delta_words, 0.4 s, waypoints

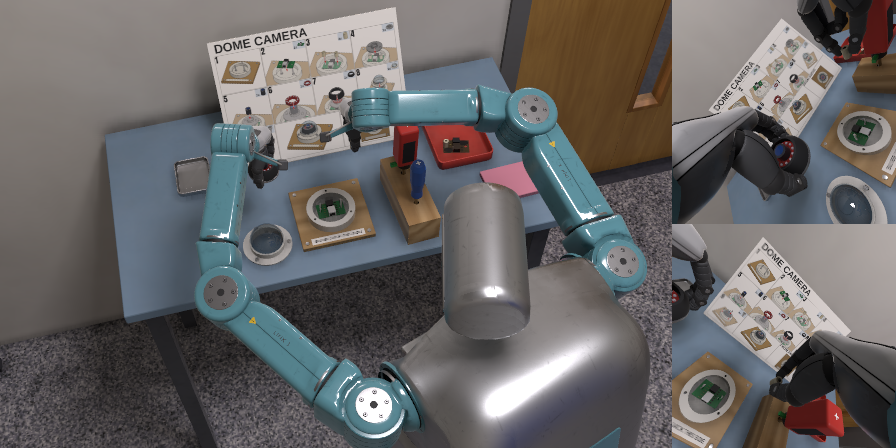R -13 1272 1128, 1 100 0, -19 0 98, 2, tips 15 34 124, 16 58 126, 6 44 72. L -195 1294 1081, -1 100 0, -11 0 -99, 55, tips 15 -11 124, 24 -82 126, 6 -81 125. Base. Camera 1487, -3 81 59, 100 4 0

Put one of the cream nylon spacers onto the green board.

R left 31 down 121 near 19 ccw 3 close 2t500502500i500499500m500500500 L right 0 close 15t500485499i499507499m500509498 B500500500
